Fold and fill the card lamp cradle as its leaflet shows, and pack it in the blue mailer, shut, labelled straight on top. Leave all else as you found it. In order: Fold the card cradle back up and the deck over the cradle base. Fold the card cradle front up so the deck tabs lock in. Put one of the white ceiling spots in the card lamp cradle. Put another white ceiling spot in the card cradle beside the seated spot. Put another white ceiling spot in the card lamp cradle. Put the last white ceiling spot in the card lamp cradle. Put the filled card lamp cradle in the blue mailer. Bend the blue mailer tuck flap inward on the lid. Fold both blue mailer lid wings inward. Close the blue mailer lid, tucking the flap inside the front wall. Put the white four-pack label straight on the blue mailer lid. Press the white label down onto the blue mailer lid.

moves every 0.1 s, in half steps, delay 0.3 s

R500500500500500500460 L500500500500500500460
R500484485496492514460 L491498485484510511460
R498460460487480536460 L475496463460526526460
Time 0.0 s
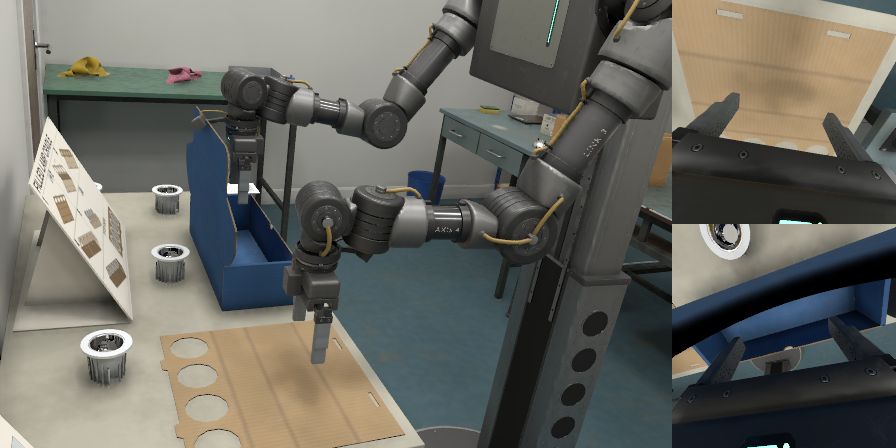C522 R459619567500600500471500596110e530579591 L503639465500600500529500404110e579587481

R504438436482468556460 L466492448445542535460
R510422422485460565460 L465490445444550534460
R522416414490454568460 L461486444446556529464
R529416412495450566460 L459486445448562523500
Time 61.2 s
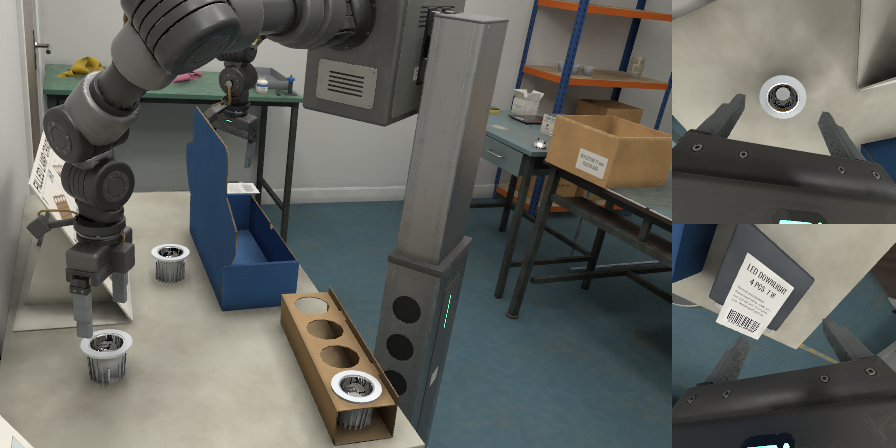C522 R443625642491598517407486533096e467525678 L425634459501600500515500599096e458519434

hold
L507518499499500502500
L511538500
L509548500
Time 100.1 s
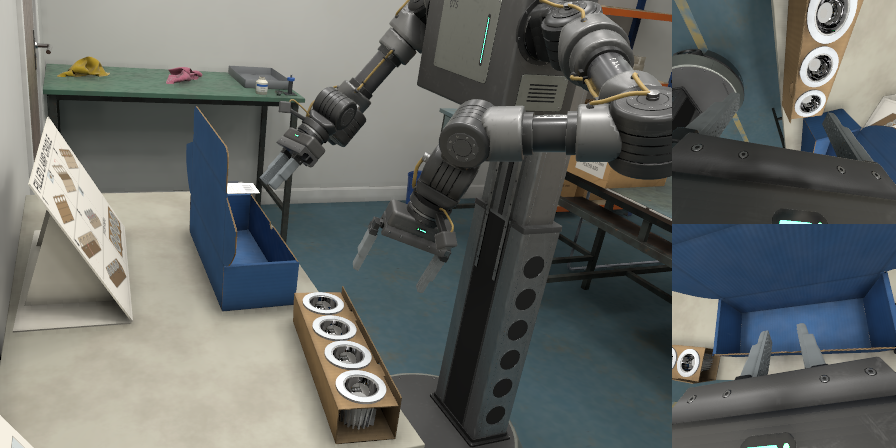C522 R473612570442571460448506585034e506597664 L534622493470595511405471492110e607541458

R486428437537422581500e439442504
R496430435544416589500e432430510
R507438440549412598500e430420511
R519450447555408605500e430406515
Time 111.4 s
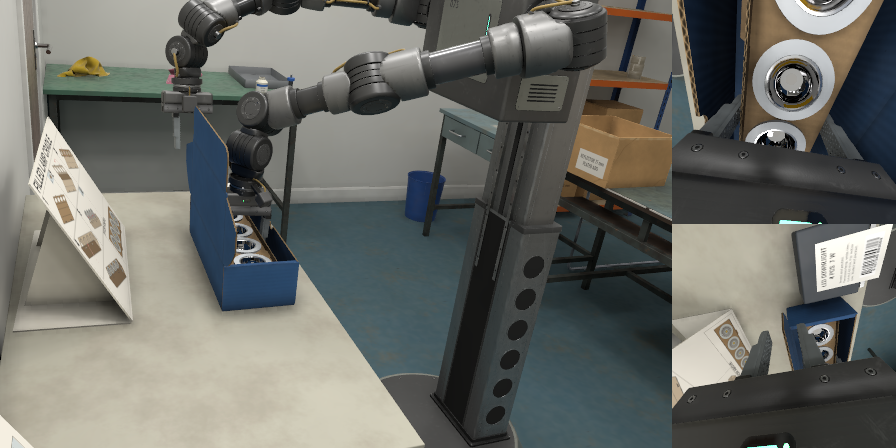C522 R422612614506598484593500537034e467518658 L461649563495600498407494464092e521553560

R500498500
R502498501500500500494
hold
R500500500500500500494
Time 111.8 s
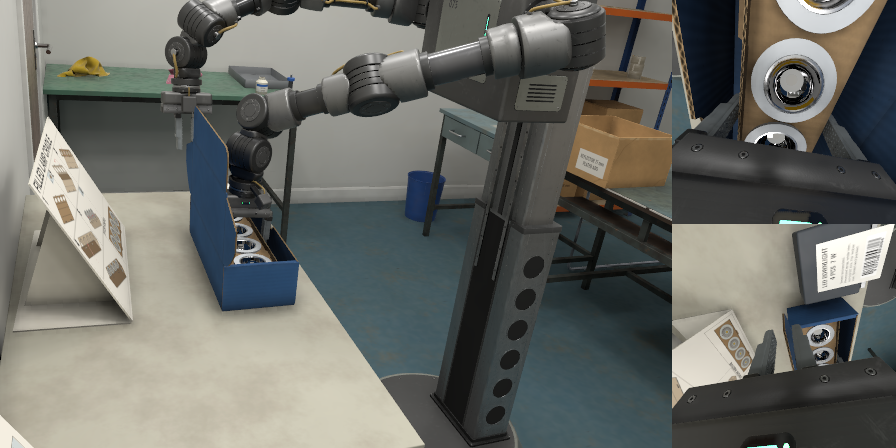C522 R422612614506598484593500537022e467518658 L461650563495600498407495464099e521554561

hold
R500500500500500500497
hold
R500498500500500500497
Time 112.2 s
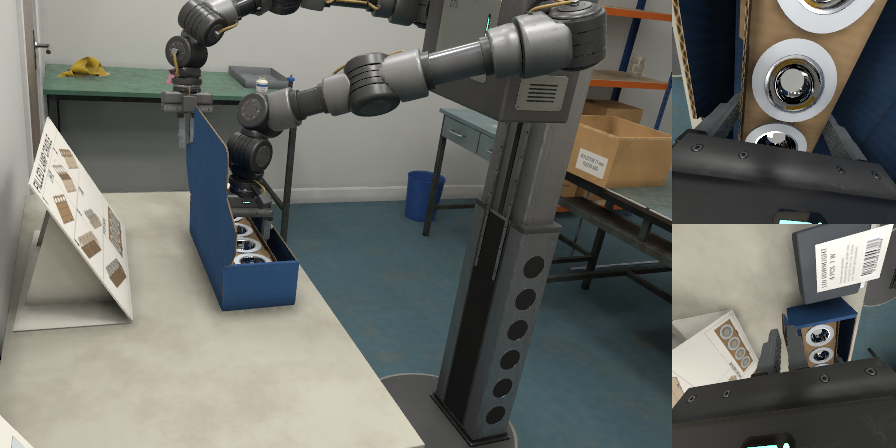C522 R422612615506598484593500537010e467518658 L461650563495600498407494464099e521554561

hold
R501500498
hold
hold
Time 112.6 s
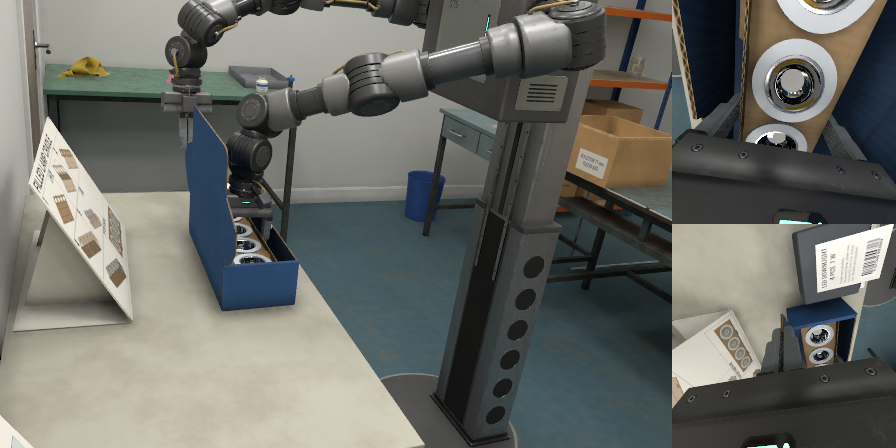C522 R422612615506598484593500537002e467518658 L461650563495600498407494464099e521554561

R500500500500500500504
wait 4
L501500498
hold
hold
hold
R500500500500502500490 L504474502e484466452
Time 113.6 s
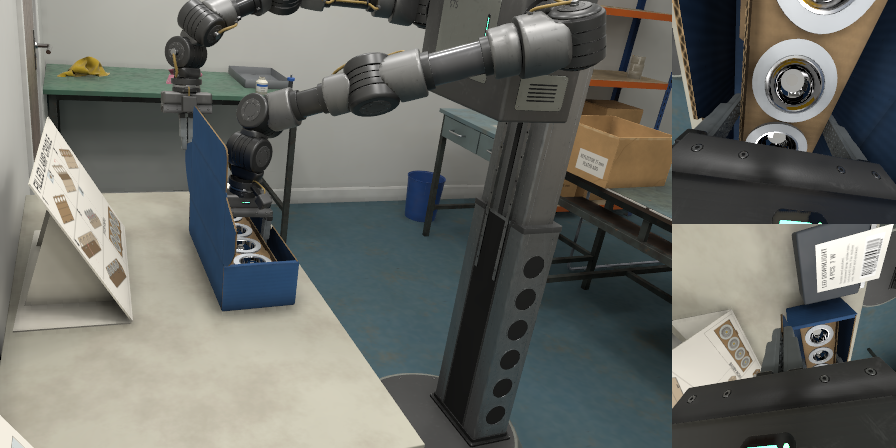C522 R422612615506598484593500537002e467518658 L461650563495600498407494464099e521554560

L504444502
L501420503
R501500498 L504420500500500500460
L509412489503498499460
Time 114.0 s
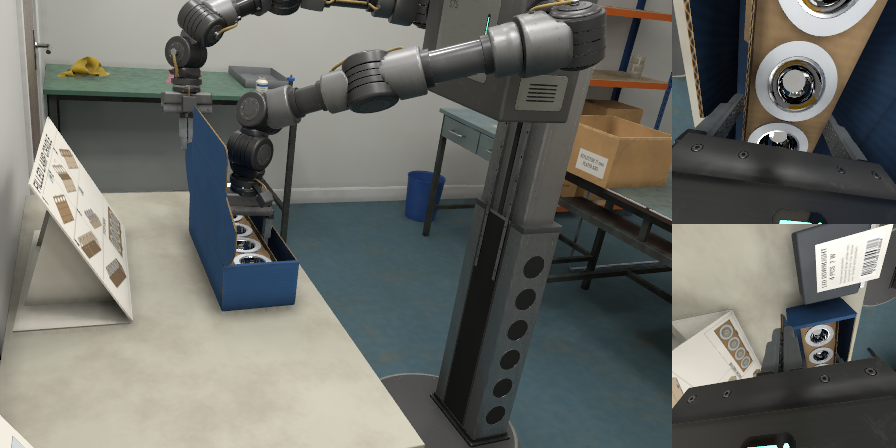C522 R422612615506598484593500536002e467518657 L462647563495600497407494464099e520552558

L513406475507498499460
L514402463511496500460
L516402459513498501470
L517404457514500502500e517428405
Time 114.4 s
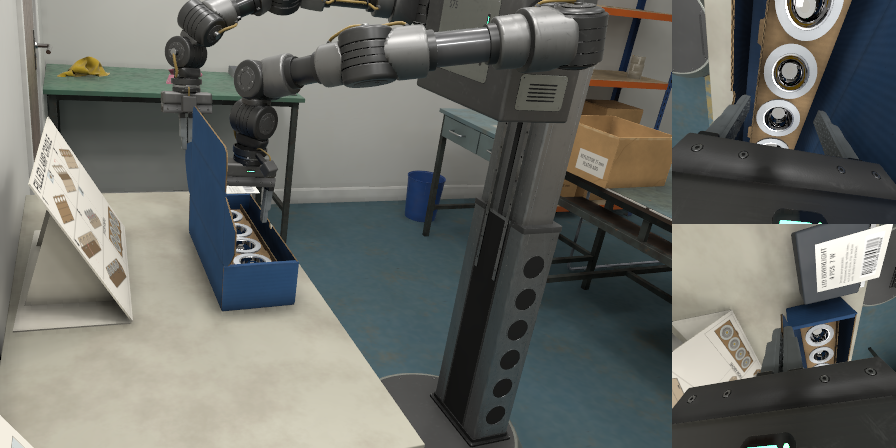C522 R422612615506598484593500536002e467518658 L463630562495600498407494463077e517538542

L517406455519500502500e529428404
L519410452524502504500e542444394
L518412449529504508500e555458384
L518416443535506511500
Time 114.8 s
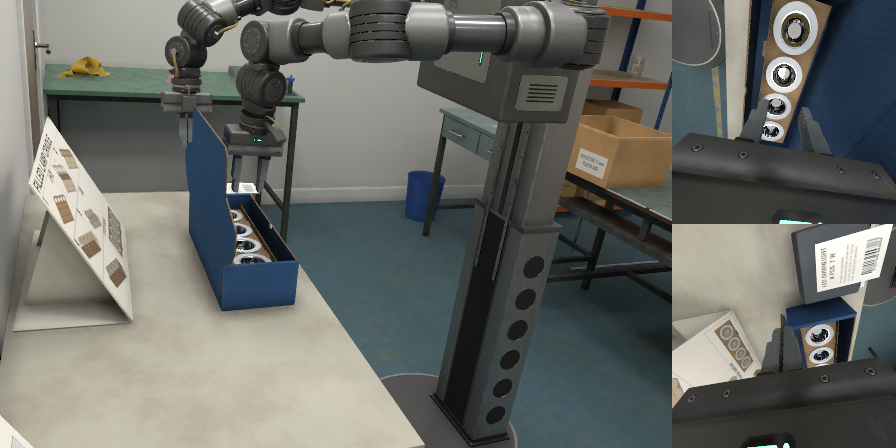C522 R422612615506598484593500536002e467518658 L466610554493600507408496462040e519525521

L520418439541508511500
L515422435547508512500
L507428433551506513500
L486436431553502514500
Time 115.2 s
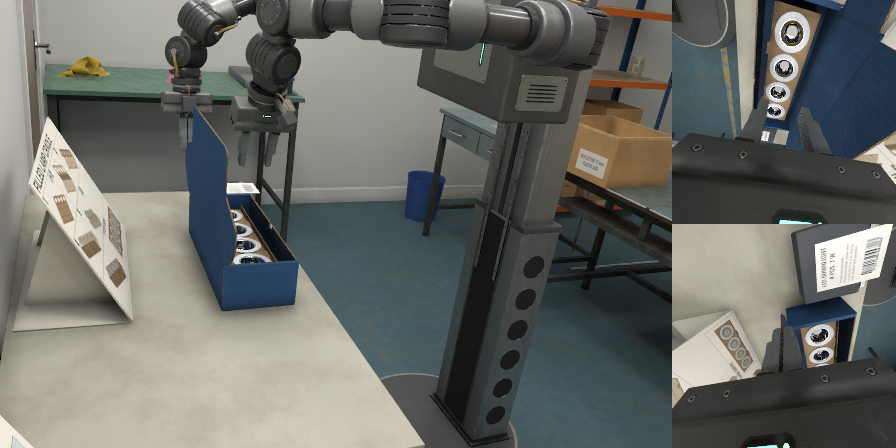C522 R422612615506598484593500536002e467518658 L469593544487595528407498464040e529515499

L464448432550498515500
L440476443542494514500
L428504464531494514500
L440528502517496507500
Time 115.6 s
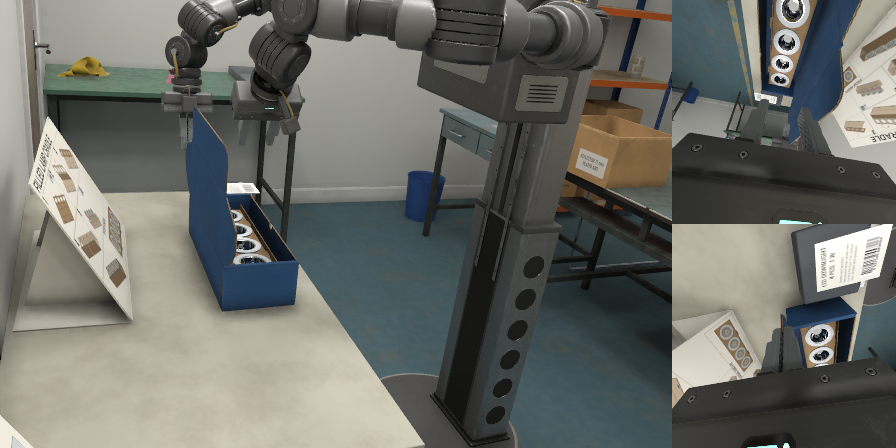C522 R422612614506598484593500536002e467519658 L469578530480578559406501467040e545517481

L463542536
L476550555
L481548553500498500460
L489532536
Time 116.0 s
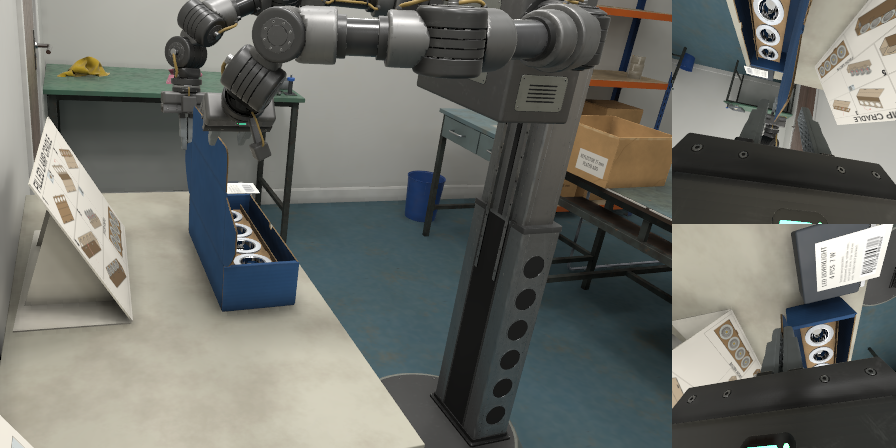C522 R422612614507598484593500536002e467518658 L457580525473564571407500464040e541522484

hold
hold
hold
hold
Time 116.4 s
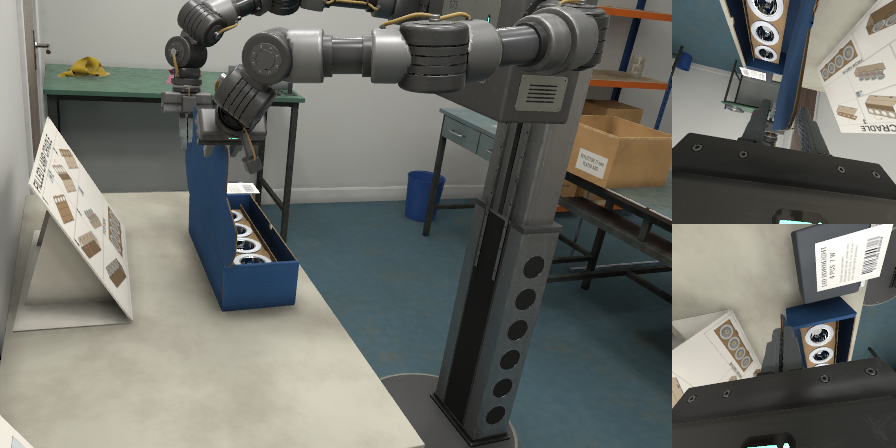C522 R422612614506598484593500536002e467518658 L454588534472564571407501463029e537529490

hold
hold
hold
L500500500500502500500
L499498502
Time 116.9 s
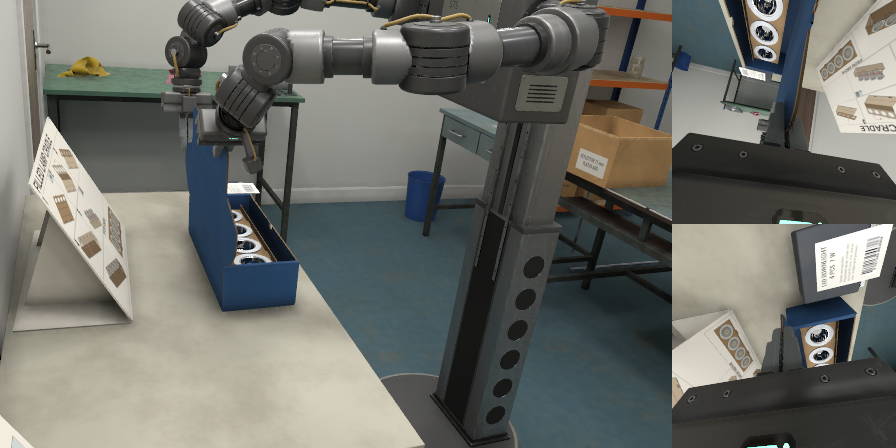C522 R422612614506598484593500536002e467518658 L454588534472564571407500463002e537529489

hold
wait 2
L515504506489502526500e545536456
L526504511480502550500
L535508511476502566500
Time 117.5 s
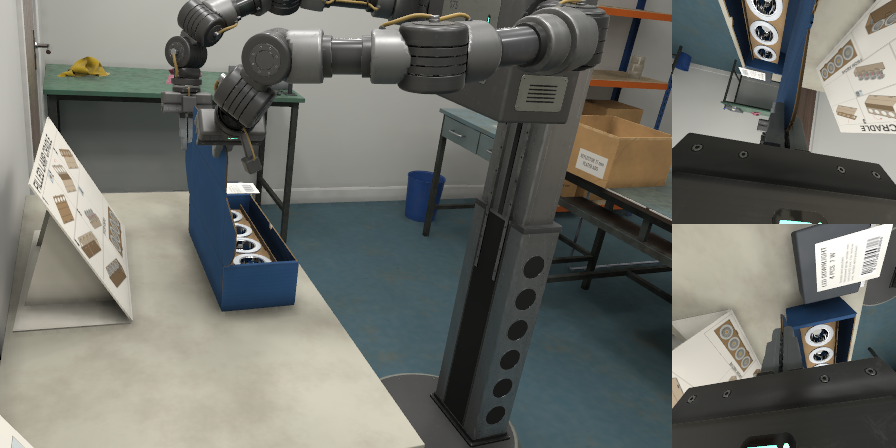C522 R422612614506598484593500536002e467518658 L454588534472564571407500463002e537529490

R502500496500500500500 L533512510475502568500
L528516510477502568500
L526520509477502568500
R500500500 L525526509475502568500
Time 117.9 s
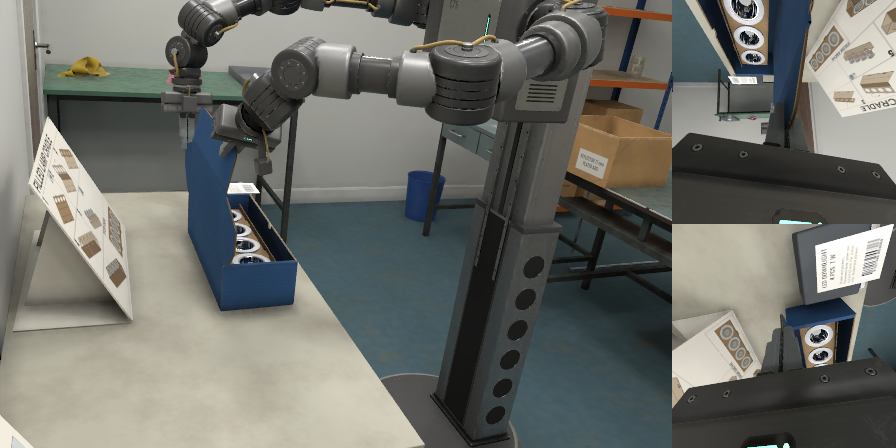C522 R422612615506598484593501536002e467518658 L457588536455563563411471465003e550538478

L523528508476504566500
L519532506476504566500
L517534507475502568500e549578517
L513536506473502567500
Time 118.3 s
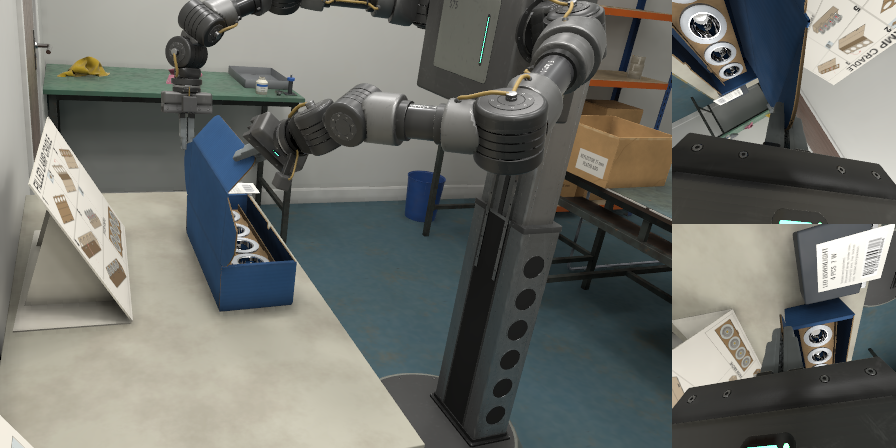C522 R422612615506598483593501537002e467518658 L463591538429546554435429474003e567551471

L509536504474502565500
L504538502474502565500
L503534499477500558517
L511514496493500517500
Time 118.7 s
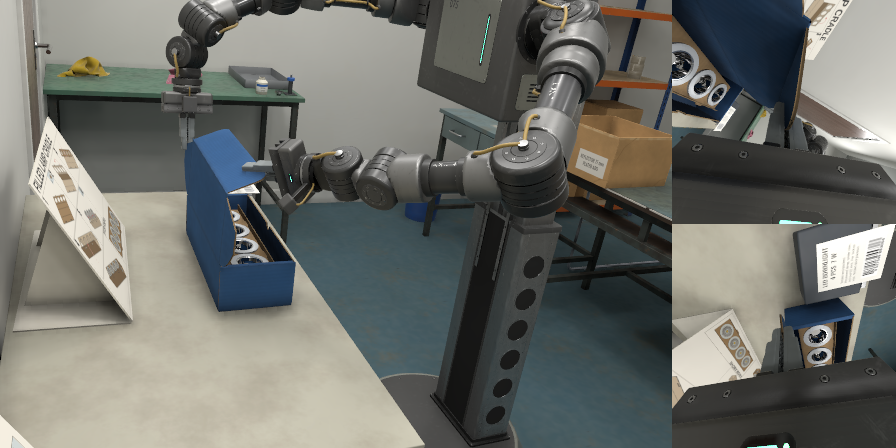C522 R422612614506598483593501537002e467518658 L466597539414518549474404490003e577566474

L519488491510500472500
L534466478519500447500
L545456467521500442500
L553448458521500442500e535396430
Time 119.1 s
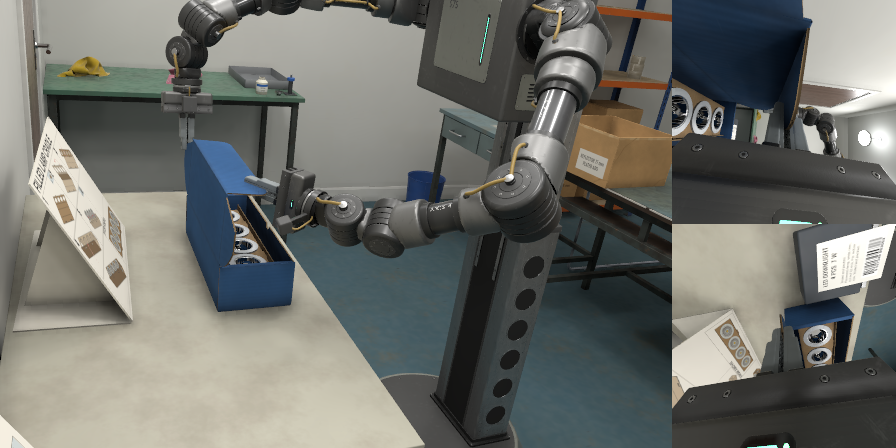C522 R421612614506598483593501537002e467518658 L467602539413495548508400503011e579578481

L557444455517502446514
L556446450494520473500
L554452447470542504500
L548460445454554521500
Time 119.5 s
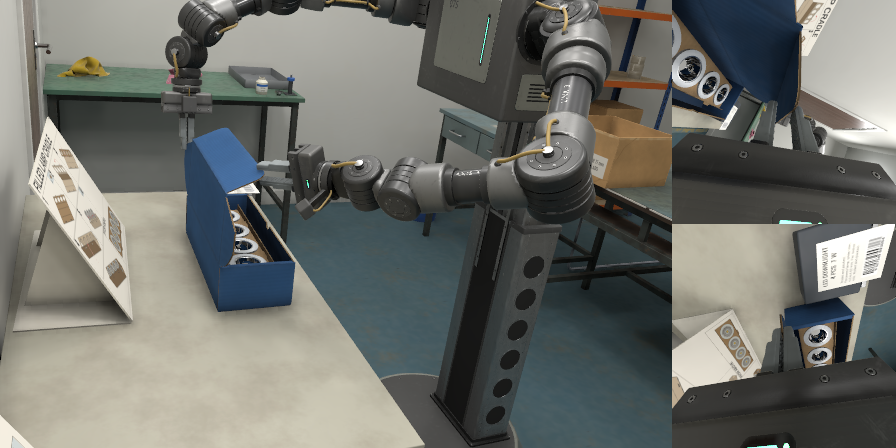C522 R422612614506598483593501536002e467518658 L475594533415520549471405489020e586562468

L538468447448556523500
L525478452447558521500
L515486454448558519500
L508490457449558517500
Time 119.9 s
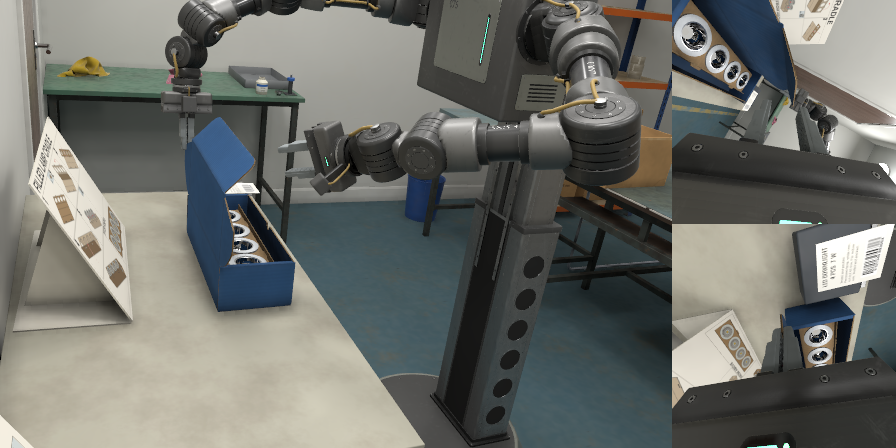C522 R422612614506598484593500536002e467518658 L486584523429534561465407511034e594544460

L500496459450556515500
L494500463450556515500
L487504464451556513500
L483506469453554512500e412428532
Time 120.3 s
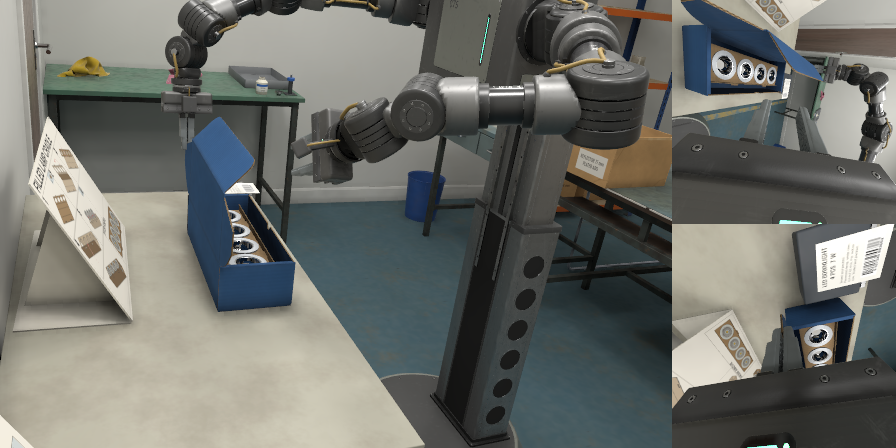C522 R422612614506598484593500536002e467518658 L490581513449550570490416553034e589532459

L479508469455556513500e408428541
L473514471454558515500e405432553
L468520473454560515500
L463526475454560515500
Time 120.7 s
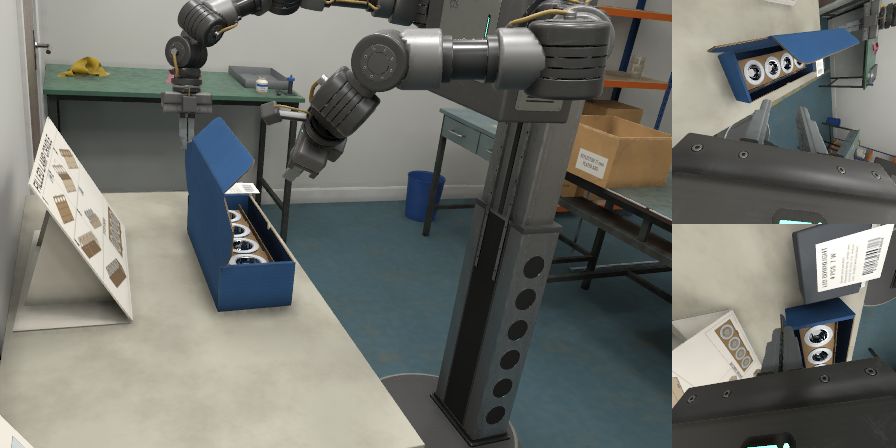C522 R422612614506598484593500536002e467518658 L488582506470569566522438575034e573519463

L459532478457560514500
L456538485457558514500
L451546492457556514500
L444560498455558513500e420516583
